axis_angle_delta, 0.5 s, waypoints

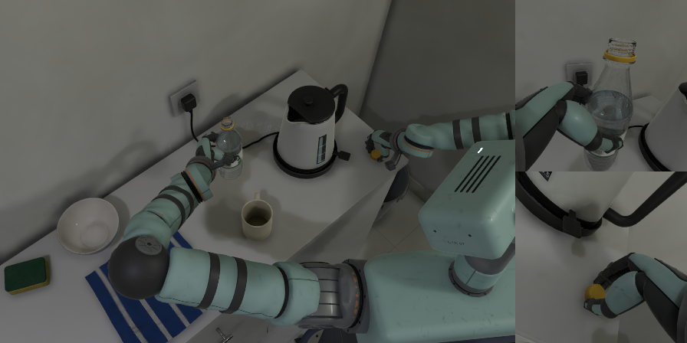R 539 -35 14, 0 0 -100, 89 45 0, 23, tips 13 21 104, 18 56 105, 4 57 105. L 470 372 204, 38 -67 -64, -87 -49 0, 51, tips 12 -8 105, 17 -72 105, 3 -71 105. Camera -175 359 1163, 51 -5 -86, -9 -100 0

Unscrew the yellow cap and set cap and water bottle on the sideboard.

right position: -0.1 0.0 0.0; gripper: 0.9; thumb: 0.2 2.0 -0.6; index: -0.1 -1.1 -0.3; middle: 0.0 -1.0 -0.4
left position: -1.1 4.1 -7.5; rotation: 0.01 0.04 1.00 9.0; gripper: 3.7; thumb: 0.2 -2.7 -0.5; index: 0.0 1.8 -0.2; middle: 0.1 0.9 -0.1
